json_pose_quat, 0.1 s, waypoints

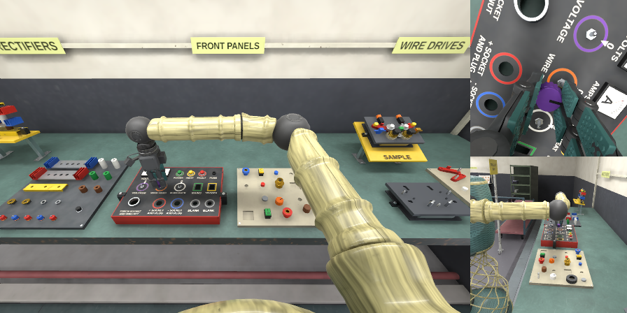R 696 172 905, -1 -1 -100, 100 -2 -1, 27. Base. Head -12 38. Camera 123 -18 1432, 77 -16 -61, -21 -98 0
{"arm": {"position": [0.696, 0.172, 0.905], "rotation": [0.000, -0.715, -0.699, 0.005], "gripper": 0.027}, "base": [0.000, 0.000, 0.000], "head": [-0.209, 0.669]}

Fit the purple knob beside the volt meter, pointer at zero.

{"arm": {"position": [0.721, 0.235, 0.905], "rotation": [-0.001, -0.745, -0.667, -0.001], "gripper": 0.000}, "head": [-0.194, 0.669]}
